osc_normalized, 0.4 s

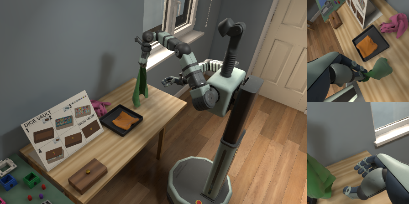R 464 -33 193, 52 73 -44, 78 -62 -10, 44, tips 13 11 104, 18 67 105, 3 68 105, -10 68 102. L 557 111 372, 15 -44 -89, 23 -86 46, 0, tips 12 -40 105, 22 -43 106, 1 -41 106, -8 -36 47. Base. Camera -263 1276 1194, 41 -67 -62, -82 -57 8

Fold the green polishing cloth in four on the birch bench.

[-0.021, 0.108, 0.041, 0.147, 0.001, -0.228, -0.09, 0.000, 0.000, 0.000, 0.000, 0.000, 0.000, 0.000, 0.000, 0.000, 0.000, 0.000, 0.000, 0.006, 0.021, 0.003, -0.064, 0.004, 0.247, 1.00, 0.000, 0.000, 0.000, 0.000, 0.000, 0.000, 0.000, 0.000, 0.000, 0.000, 0.000, 0.000, 0.000, 0.000, 0.000]
